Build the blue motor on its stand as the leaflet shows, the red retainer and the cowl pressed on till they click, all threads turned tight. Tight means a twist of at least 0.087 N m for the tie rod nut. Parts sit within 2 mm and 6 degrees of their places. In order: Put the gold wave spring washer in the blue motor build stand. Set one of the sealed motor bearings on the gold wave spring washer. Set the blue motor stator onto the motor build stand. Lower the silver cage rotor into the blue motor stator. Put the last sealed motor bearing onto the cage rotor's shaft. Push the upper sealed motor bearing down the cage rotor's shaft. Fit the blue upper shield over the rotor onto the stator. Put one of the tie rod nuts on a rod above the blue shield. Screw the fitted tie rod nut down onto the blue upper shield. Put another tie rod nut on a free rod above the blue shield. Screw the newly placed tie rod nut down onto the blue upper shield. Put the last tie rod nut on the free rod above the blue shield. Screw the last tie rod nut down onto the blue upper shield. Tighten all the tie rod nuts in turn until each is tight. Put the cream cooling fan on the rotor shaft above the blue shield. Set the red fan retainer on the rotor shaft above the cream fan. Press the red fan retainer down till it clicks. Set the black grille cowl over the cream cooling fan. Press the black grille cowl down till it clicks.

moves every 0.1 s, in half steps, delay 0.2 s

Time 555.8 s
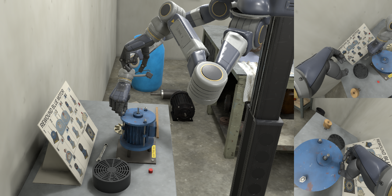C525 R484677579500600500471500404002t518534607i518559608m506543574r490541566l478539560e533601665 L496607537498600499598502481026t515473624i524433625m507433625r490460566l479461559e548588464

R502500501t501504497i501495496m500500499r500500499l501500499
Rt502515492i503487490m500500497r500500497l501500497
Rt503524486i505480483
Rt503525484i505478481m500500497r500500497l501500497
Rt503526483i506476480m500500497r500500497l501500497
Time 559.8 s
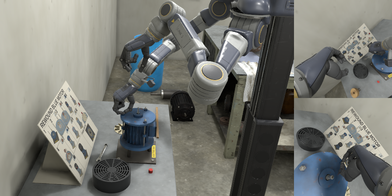C525 R484677580500600500408499461000t518535606i519555609m506545563r490542556l478542551e543615662 L496607537498600499598502481026t515473624i524433625m507433625r490460566l479461559e548588464

R503500499500536500500
R503500499500536500500
R504500498500536500500
R504500498500536500500
R504500498500536500500
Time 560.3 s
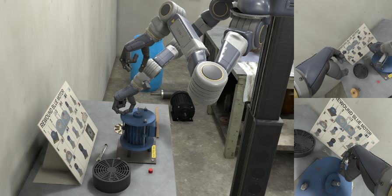C525 R484677580499600500400499491000t518535606i519555609m506545563r490542556l478542551e545621655 L497607537498600499598502481026t515473624i524433625m507433625r490460566l479461559e548588464

R504500498500534500500e489502468
R504500498500534500500
R504500498500536500500
R504500498500536500500
R504500498500532500500
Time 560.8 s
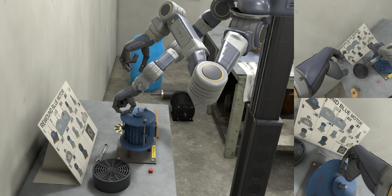C525 R485677580499600500404499527000t518536606i519555609m506545563r490542556l478542551e544623646 L496607537498600499598502481026t515473624i524433625m507433625r490460566l479461559e548588464

R502500497500520500500
hold
R501500498498502499500
hold
R501500498500502500500
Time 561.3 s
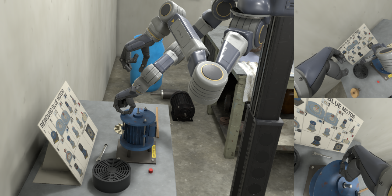C525 R485677580499600500411499545000t517536606i519555609m506545563r490542556l478542551e543624640 L497607537498600499598502481026t515473624i524433625m507433625r490460566l479461559e548588464

R502500497500512500500
R502500497500522500500
R502500497500526500500
R502500497500528500500e484492472
R502502497498528499500
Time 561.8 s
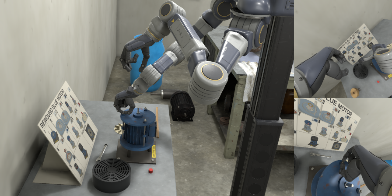C525 R485677580499600500417499555000t517536606i519555609m506545563r490542556l478542551e542624637 L497607537498600499598502481026t515473624i524433625m507433625r490460566l479461559e548588464

R501500498498528499500
R501500498500528500500
R502500497500528500500
R501500498500518500500
hold
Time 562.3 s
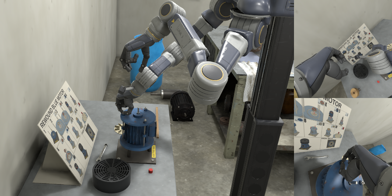C525 R485677580499600500434499575000t517536606i519555609m506545563r490542556l478542551e540622630 L497607537498600499598502481026t515473624i524433625m507433625r490460566l479461559e548588464

hold
R501500498498512499500
R501500498498524499500
R501500498500528500500
R501500498500528500500
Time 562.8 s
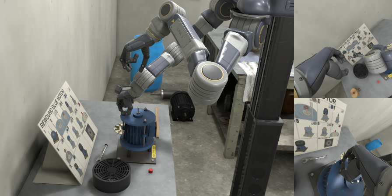C525 R485677580499600500444499583000t517536606i519555609m506545563r490542556l478542551e539622627 L497607537498600499598502481026t515473624i524433625m507433625r490460566l479461559e548588464

R501500498498528499500
R501500498498530499500
R501500498500530500500
R501500498500526500500
R501500498500516500500
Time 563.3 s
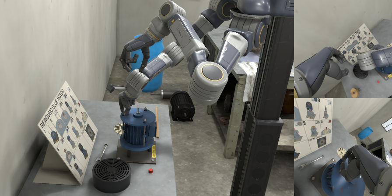C525 R486677580500600501468499595000t517536606i519555609m506545563r490542556l478542551e537619620 L497607537498600499598502481026t515473624i524433625m507433625r490460566l479461559e548588464

hold
hold
R499500497498516499500
R499500497498530499500
R499500497497536501500
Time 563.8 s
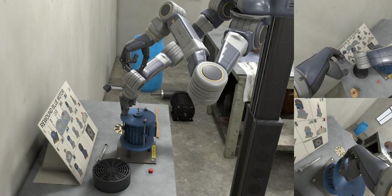C525 R486677580500600501479499598000t517536606i519555609m506545563r490542556l478542551e537618616 L497607537498600499598502481026t515473624i524433625m507433625r490460566l479461559e548588464

R499500497499536502500
R499500497500536500500
R498500499498534499500
R498500499497522501500
hold
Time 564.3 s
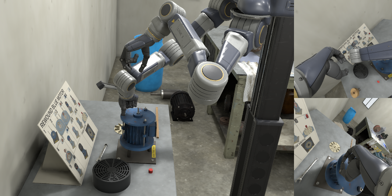C525 R486677580500600501509499600000t517536606i519556609m506545563r490542556l478542551e535613608 L497607537498600499598502481026t515473624i524433625m507433625r490460566l479461559e548588465

hold
R501500503500500500500
hold
hold
hold
Rt503521486i505477481r500501500
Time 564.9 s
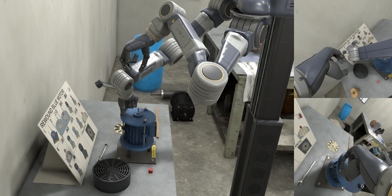C525 R486677580500600501519499598000t517536606i519555609m506545563r490542556l478542551e534612606 L497607537498600499598502481026t515473624i524433625m507433625r490460566l479461559e548588464

Rt501510495i502489493
Rt500499500i500501500r500499500
Rt500498500i500502500r500499500
Rt500496500i499504500
Rt500495501i499505500
Rt500494500i499508499m500499504r500499504l500499503
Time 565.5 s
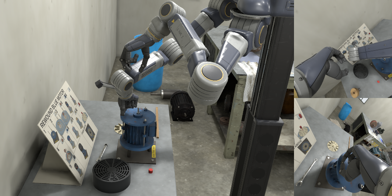C525 R486677580499600501519499598001t517535606i519556609m506545563r490542556l478542551e534612606 L497607537498600499598502481026t515473624i524433625m507433625r490460566l479461559e548588464

Rt500498500m500498507
Ri499503499m500499508r500497505l501498506
Rm500500507r500499505l500499503
R503498502i500499500m500500505r500500504
Rm500500502r500501503l500500502
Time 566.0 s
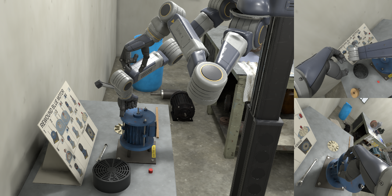C525 R486677580500600501519499598009t517529606i518564608m506544568r490541559l478541553e534612606 L496607537498600499598502481026t515473624i524433625m507433625r490460566l479461559e548588464

Rm500500502r500500502
Rr500500502
Rl501500502
hold
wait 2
R504498505
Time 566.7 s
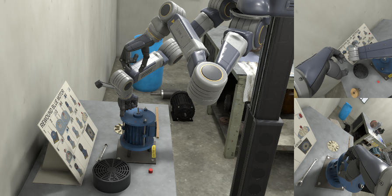C525 R486677580500600501519499598008t517530606i518564608m506543574r490540566l479540559e534612606 L496607537498600499598502481026t515473624i524433625m507433625r490460566l479461559e548588464

hold
hold
hold
R502500501498468499500
R500500500497438498500
R501500503498430499500
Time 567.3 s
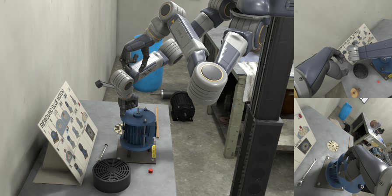C525 R486677580500600501519499598008t517530606i518564608m506543574r490540566l479540559e534612607 L496607537498600499598502481026t515473624i524433625m507433625r490460566l479461559e548588464

R500500504500430500500
R501500503500428500500
R502500501500428500500e515522565
R502500501500430500500
R501500503500430500500
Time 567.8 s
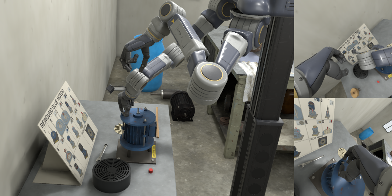C525 R485677580501600500456500590008t517530606i518564608m506543574r490540566l479540559e539621621 L497607537498600499598502481026t515473624i524433625m507433625r490460566l479461559e548588464

R501500503497430501500e523512567
R501498503497430501500
R501498503500428500500
R502500501500428500500e519500562
R500500500500430500500
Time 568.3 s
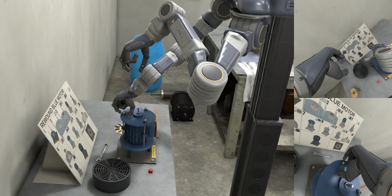C525 R485677580501600500410501543008t517530606i518564608m506543574r490540566l479540559e545625639 L496607537498600500598502481026t515473624i524433625m507433625r490460566l479461559e548588464

R499498502500430500500
R500500500500428500500e498476557
R500500500499434502500
R501498503497460501500
R501498503498486499500
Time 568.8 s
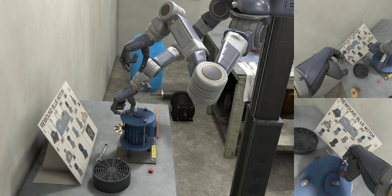C525 R485677580501600501403501476008t517530606i518564608m506543574r490540566l479540559e548623655 L496607537498600499598502481026t515473624i524433625m507433625r490460566l479461559e548588464

R502498501500498500500
hold
hold
hold
hold
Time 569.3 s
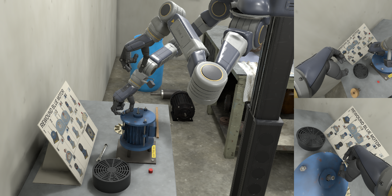C525 R484677580500600501409500459008t517530606i518564608m506543574r490540566l479540559e547620660 L496607537498600499598502481026t515473624i524433625m507433625r490460566l479461559e548588464

hold
R503500499
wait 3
R502496501
R503496502499502502500
R503496502
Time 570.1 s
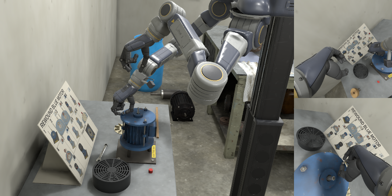C525 R484678580500600501409500459008t517530606i518564608m506543574r490540566l479540559e547620659 L496607537498600499598502481026t515473624i524433625m507433625r490460566l479461559e548588464

hold
hold
hold
R501500503498496499500
R501500505498492499500
R501500505500494500500
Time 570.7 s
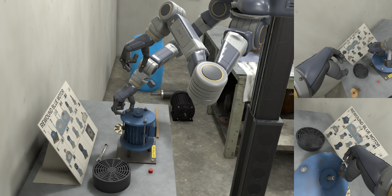C525 R485677580500600500408500460008t517530606i518564608m506543574r490540566l479540559e547621659 L496607537498600499598502481026t515473624i524433625m507433625r490460566l479461559e548588464

hold
hold
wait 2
Rt500505500i500495500
hold
Ri501494500
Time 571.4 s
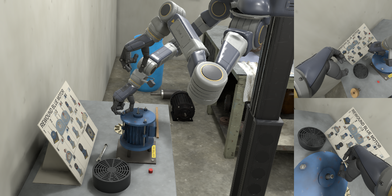C525 R484677580500600500410500456008t517530606i518564608m506543574r490540566l479540559e547620661 L496607537498600499598502481026t515473624i524433625m507433625r490460566l479461559e548588464

Ri501494500
Rt501496500i501494500
Rt500497500i500499499
Rt501505497i501493495m500500499r500500499l500500499
Rt502517491i503484488m500500497r500500497l500500498
